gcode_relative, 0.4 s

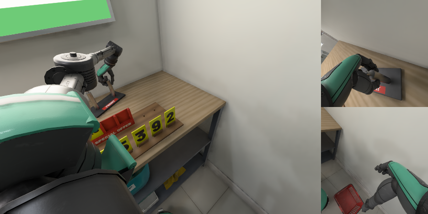R 249 -291 387, 0 0 -100, 99 17 0, 96, tips 15 -12 123, 21 106 124, 4 106 125, -13 107 122, -28 104 102. L 311 809 115, 1 0 -100, 78 -63 1, 17, tips 15 -32 123, 24 -65 125, 6 -64 125, -10 -40 63, -21 -39 57. Base. Head 48 36. Camera 116 65 478, 46 60 -65, 74 -67 -10

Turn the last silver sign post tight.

T2 G91 G1 X-1.0 Y1.1 Z1.1 A0.0 B0.2 C-16.9 S1.7
T2 M100 (thumb) -1.1 4.4 2.2
T2 M100 (index) 0.7 -0.1 0.5
T2 M100 (middle) 0.0 0.4 0.2
T2 M100 (ring) 0.1 0.1 -4.5
T2 M100 (little) -0.3 -1.0 -3.5
